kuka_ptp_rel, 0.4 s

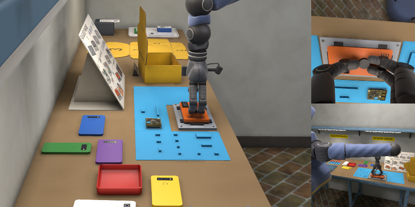R joints 91 53 -110 100 -70 -3 30, 735 -400 28, 0 0 -100, -27 96 1, 18, tips 0 -20 158, 15 20 160, -15 22 161. Torso joints 741. Base. Camera 514 1229 622, 20 -92 -33, -97 -22 3

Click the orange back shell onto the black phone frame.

PTP_REL {A1 -0.10, A2 -0.06, A3 -0.02, A4 -0.15, A5 0.09, A6 0.00, A7 -0.08}
GRIP(28.4)
SET_thumb({thumb_x 0.0, thumb_y -11.0, thumb_z 2.7})
SET_index({index_x 0.0, index_y 10.6, index_z 2.0})
SET_middle({middle_x 0.0, middle_y 10.6, middle_z 1.9})
